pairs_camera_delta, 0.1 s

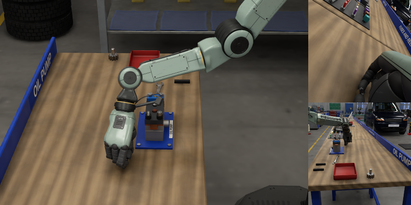R -88 187 1590, 2 83 55, -30 53 -79, 1, tips 22 41 128, 24 70 131, 8 53 81, -14 50 72. Base. Camera 1859, -2 -83 -56

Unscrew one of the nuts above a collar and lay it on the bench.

position x=+0 y=+5 z=+4 rotation rx=+0.0 ry=-0.1 rz=+0.2 grip=-1 thumb thumb_x=+0 thumb_y=+3 thumb_z=-1 index index_x=+0 index_y=-2 index_z=-1 middle middle_x=+0 middle_y=+0 middle_z=+0 ring ring_x=+0 ring_y=+0 ring_z=+0 | base forward=+0 left=+0 turn_left=+0.0
